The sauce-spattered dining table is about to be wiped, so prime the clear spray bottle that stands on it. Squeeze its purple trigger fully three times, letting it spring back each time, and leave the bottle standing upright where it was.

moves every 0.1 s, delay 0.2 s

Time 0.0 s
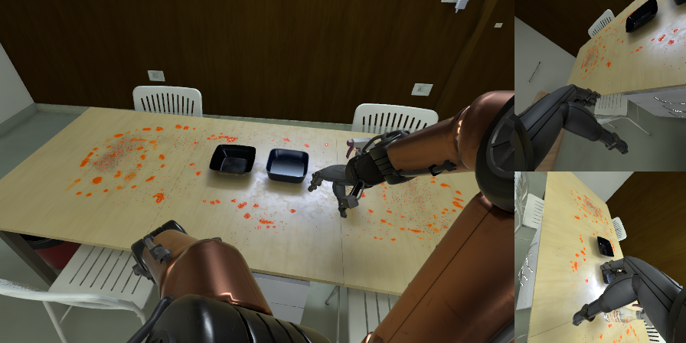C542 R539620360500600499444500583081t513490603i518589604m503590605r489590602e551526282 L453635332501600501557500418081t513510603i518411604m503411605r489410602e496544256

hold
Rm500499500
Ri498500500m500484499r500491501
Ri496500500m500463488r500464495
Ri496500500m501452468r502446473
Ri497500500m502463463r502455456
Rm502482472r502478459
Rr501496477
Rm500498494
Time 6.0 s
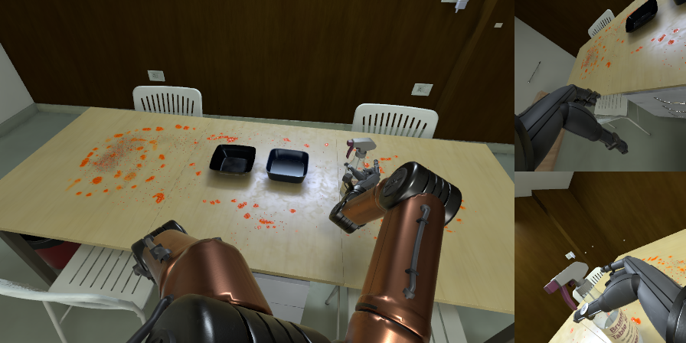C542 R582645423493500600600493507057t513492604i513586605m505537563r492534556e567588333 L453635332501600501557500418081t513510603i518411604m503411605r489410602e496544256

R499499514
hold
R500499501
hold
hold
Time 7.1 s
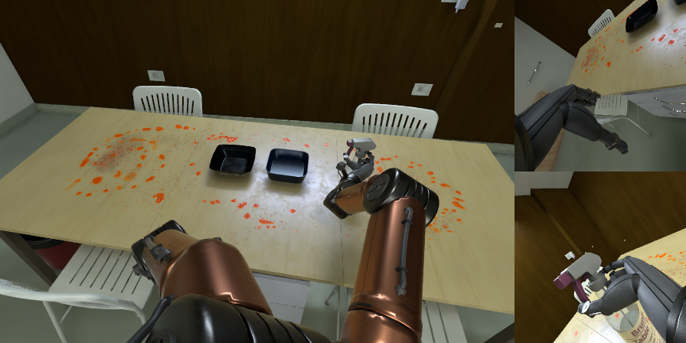C542 R581645434495500600600493505041t513503604i513576605m505537563r492534556e563594336 L453635332501600501557500418081t513510603i518411604m503411605r489410602e496544256

R503501500500500498500t500526497i502470496
R503501500t500527496m500500497
Rt502528494i503474494m500500497r500500498
Rt503528493i503473493r500500498
Rm500500497r500500498
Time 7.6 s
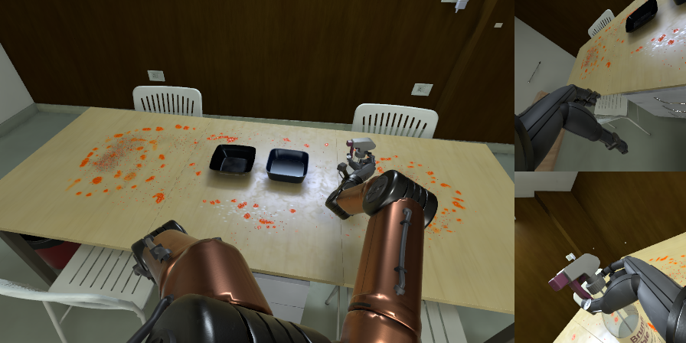C542 R583646434495500600599490505029t512510605i513567605m505537560r492534553e563595336 L453635332501600501557500418081t513510603i518411604m503411605r489410602e496544256

Rr500500498
hold
Rm500500498r500500498
hold
R499499500
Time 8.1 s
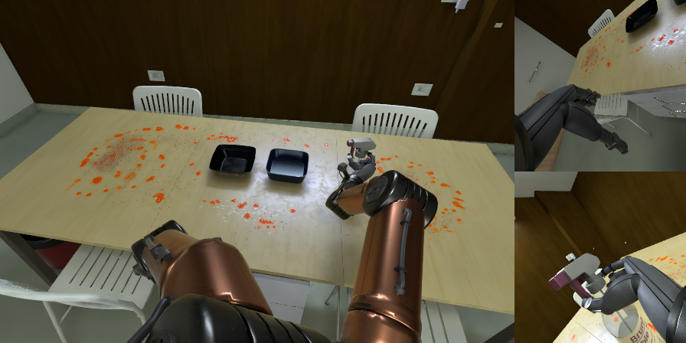C542 R583646434495500600599490505028t512511604i513567606m505537556r492534550e563595336 L453635332501600501557500418081t513510603i518411604m503411605r489410602e496544256

Rm500501498r500501498
hold
hold
R498499499t501514498i501486498
R496499499t501500500i500499500m500499501r500499501
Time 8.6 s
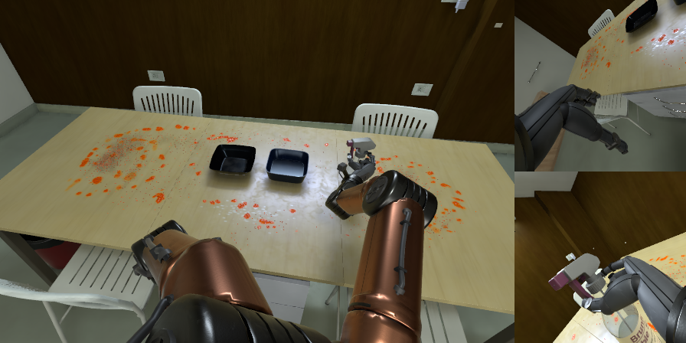C542 R583646434495500600599490505029t512511604i513567606m505537553r492534548e563595336 L453635332501600501557500418081t513510603i518411604m503411605r489410602e496544256

R496499499t500498500i500502500
R496499499500500501500t500497500i500503500
R497498499500500502500t499494500i501505500m500500502r500500502
R498498500500500503500t499492500i501509500m500500505r500500504
Rt499492500i500509500m500500505r500500505
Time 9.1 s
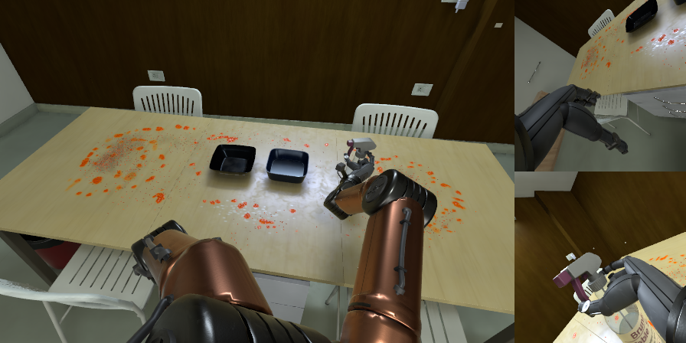C542 R582646434495500600599490505040t513503604i512575605m505537554r492534548e563595337 L453635332501600501557500418081t513510603i518411604m503411605r489410602e496544256

Rt500497500m500500505r500500505
Rt500501500i499498500m500500504
Ri500496500r500500502
Rt500504500i500498500m500500502
R501499500t500512500i500489500r500500501
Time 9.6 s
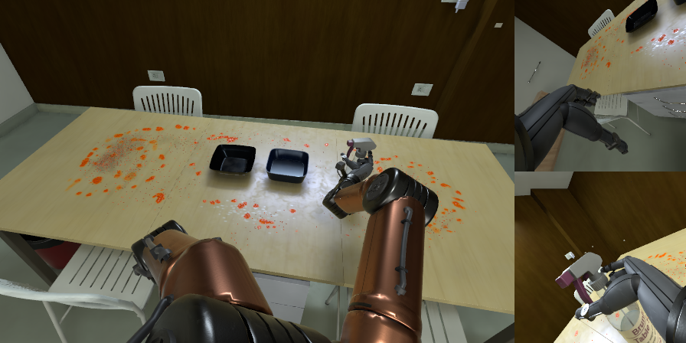C542 R581645434495500600600493505051t512496604i513584605m505537560r492534554e563594336 L453635332501600501557500418081t513510603i518411604m503411605r489410602e496544256

R502500500500500499500t500512500i500488500
R503500500500500498500t500512500
R503501500500500498500t500503500i500499500
R504501500500500498500t500514500i501489501m500500498r500500498
Rt500525498i502478499m500500497
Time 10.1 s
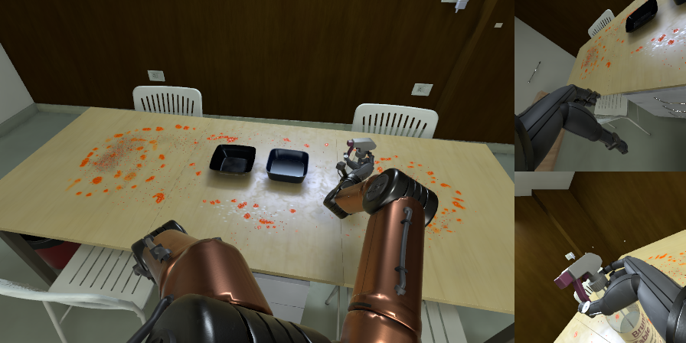C542 R582645434495500600600492505040t513504604i512575605m505537562r492534556e563594336 L453635332501600501557500418081t513510603i518411604m503411605r489410602e496544256

R502501500500500499500t499528496i502473498r500500497
Rt499527495i502473496m500500497
Rt501526494i502474494m500500497r500500498
Rt502525494i503473494r500500498
R500500500t502522495i502477495m500500498
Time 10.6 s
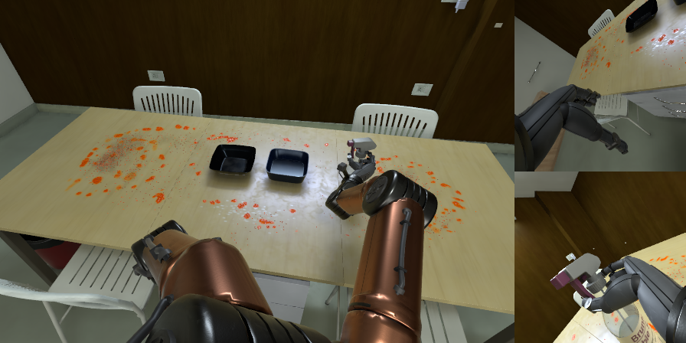C542 R583646434495500600599489505028t512512605i513569606m505537559r492534553e563595336 L453635332501600501557500418081t513510603i518411604m503411605r489410602e496544256

R498500499t501509499i501491500m500500501r500500499
R497499499t500499500i500501500r500500501
R496499500t500497500i500503500
R496499500500500501500t499497500i500502500
R497499499500500502500t498493500i500506500m500500502r500500502
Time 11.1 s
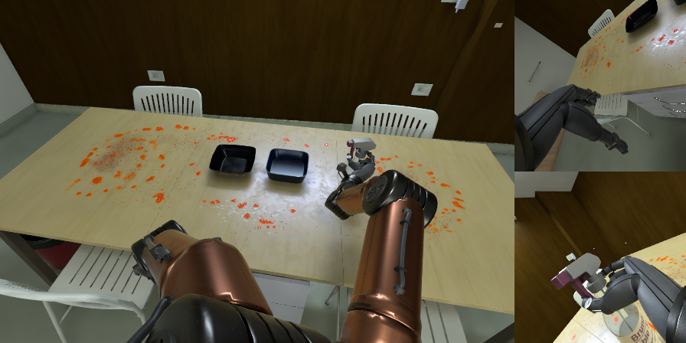C542 R582646434495500600599489505032t512509605i512572606m505537558r492534551e563595337 L453635332501600501557500418081t513510603i518411604m503411605r489410602e496544256

R498498499500500503500t498492500i500507500m500500503r500500503
Rt499492500i501507500m500500503
Rt501497500i501502500m500500502
Rt501501500i500497500r500500501
Rm500500501
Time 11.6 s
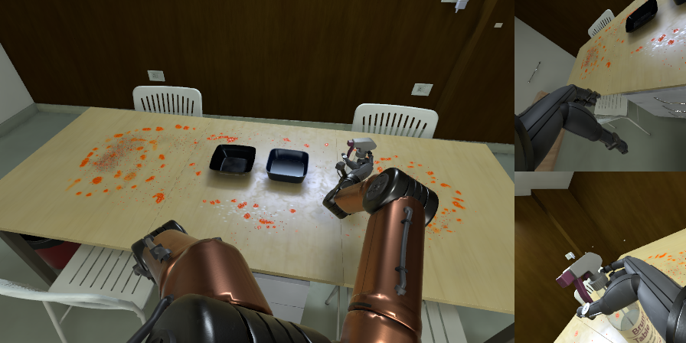C542 R581645434495500600600493505050t511497605i512583605m505537561r492534554e563594336 L453635332501600501557500418081t513510603i518411604m503411605r489410602e496544256

Rt501503500
R501500500t500511500i500489500
R502500500500500499500t500511500i500489500
R503500500t500511500i500489500
R503501500500500498500t500502500i501499500
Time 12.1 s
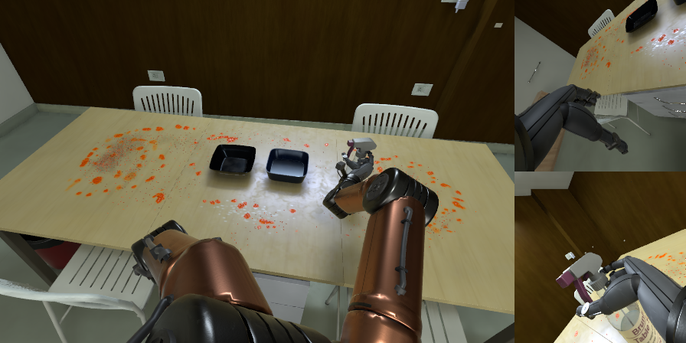C542 R581645434495500600600493505045t513501605i512579606m505536562r492534555e563594336 L453635332501600501557500418081t513510603i518411604m503411605r489410602e496544256

R503501500500500498500t500513500i502488500m500500498r500500498
R503501500t499523498i502477499m500500497
R502501500500500499500t499528497i502473498r500500497
R501500500t500528496i502473496m500500497
Rt502527494i502474494m500500497r500500498
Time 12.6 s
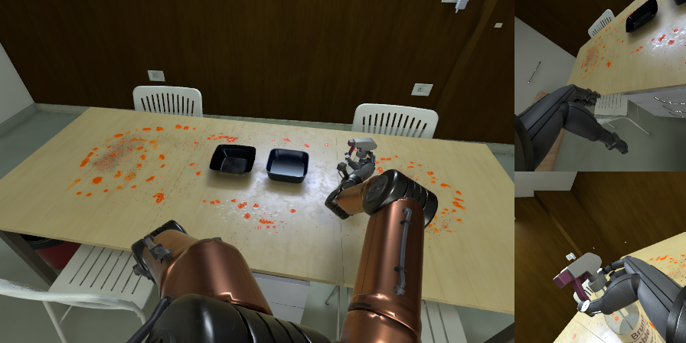C542 R583646434495500600599490505036t514506605i513572606m505537561r492534554e563595336 L453635332501600501557500418081t513510603i518411604m503411605r489410602e496544256

Rt502527493i502473493r500500498
Rt502523495i502477495m500500498
R498500499t501510499i501490499m500500501r500500499
R496500499t500499500i501501500r500500501
R496499500t500497500i500503500
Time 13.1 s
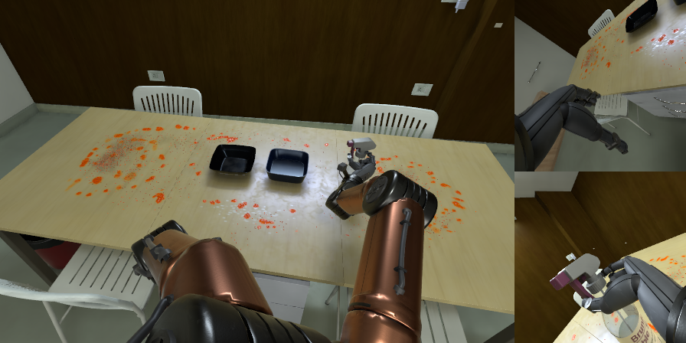C542 R583646434495500600599489505028t512512605i512568606m505537557r492534551e563595336 L453635332501600501557500418081t513510603i518411604m503411605r489410602e496544256

R496499500500500501500t499497500i500502500
R497498499500500502500t498490500i500509500m500500502r500500502
R498498499500500503500t498483497i501516497m500500503r500500503
R499498495t499483497i501517496m500500503
R500498489t500492498i500507498m500500503r500500502
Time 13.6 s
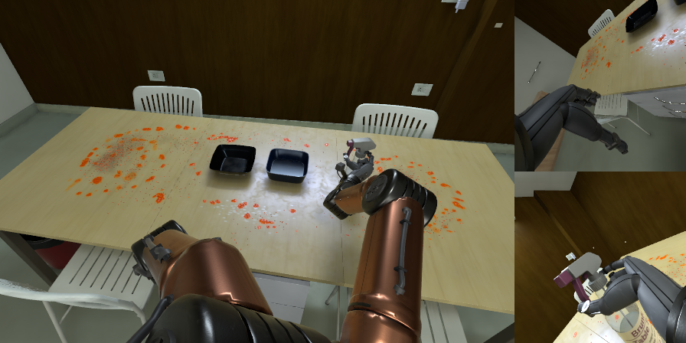C542 R581646434495500600599491505042t513503605i512578606m505537558r492534552e563594337 L453635332501600501557500418081t513510603i518411604m503411605r489410602e496544256

R502499478i499500500
R502500468t501502501i500497502r500500501e514485490
R503500459i500498501
R503500452
R502499452
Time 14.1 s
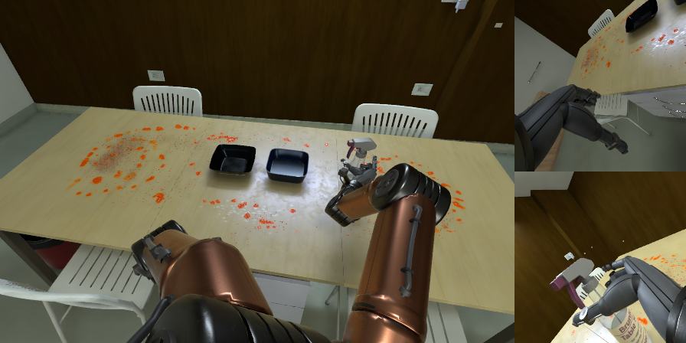C542 R581645425495500600600493505062t512489603i512590603m505536562r492534555e566589334 L453635332501600501557500418081t513510603i518411604m503411605r489410602e496544256

R502500458
R501500473
R500500490
R500500498
hold
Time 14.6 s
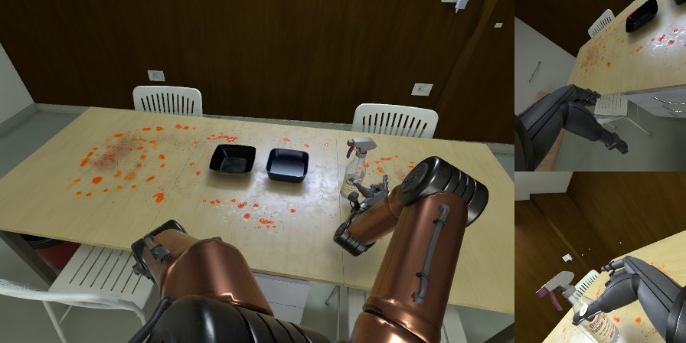C542 R583646409494500600600493506061t513490603i513589604m505536562r492534555e573582334 L454636337501600501558500418081t513510603i518411604m503411605r489410602e498545261

hold
hold
hold
hold
hold
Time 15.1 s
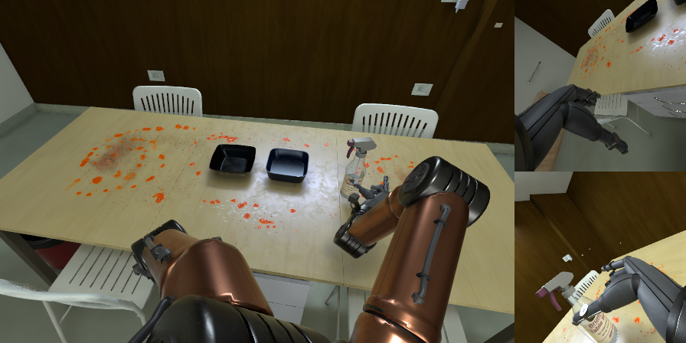C542 R583646408494500600600493506061t513490603i513589604m505536562r492534555e573582334 L454636337501600501558500418081t513510603i518411604m503411605r489410602e498545261

hold
hold
hold
hold
hold
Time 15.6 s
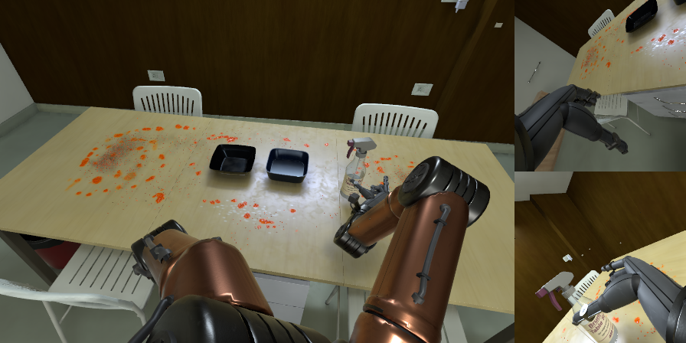C542 R583646408494500600600493506061t513490603i513589604m505536562r492534555e573582334 L454636337501600501558500418081t513510603i518411604m503411605r489410602e498545261

done
